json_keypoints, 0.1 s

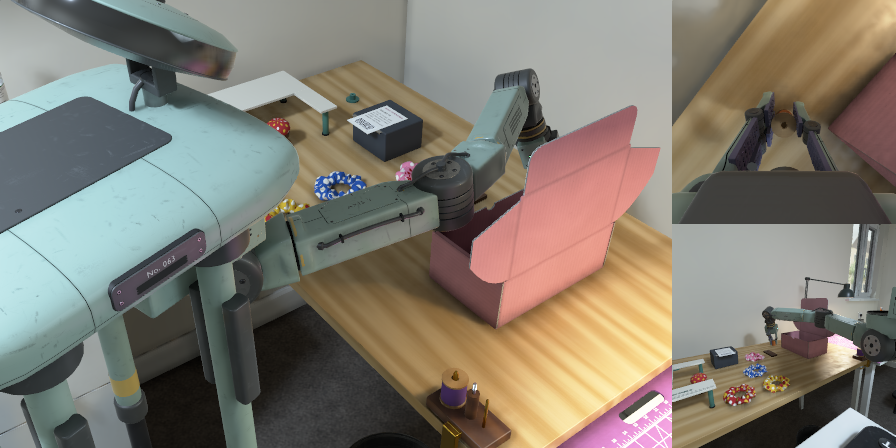R 926 -212 30, 16 -36 -92, -91 -41 0, 24. Base. Camera -362 -699 943, 62 50 -60, 63 -78 -1
{"arm": {"points": [906.8, -169.5, 140.4, 945.8, -203.2, 29.9, 906.1, -221.3, 30.0]}, "base": [0.0, 0.0, 0.000]}

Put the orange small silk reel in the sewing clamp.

{"arm": {"points": [906.6, -169.6, 143.4, 942.3, -204.8, 32.9, 909.6, -219.8, 33.0]}, "base": [-0.1, 0.0, 0.000]}
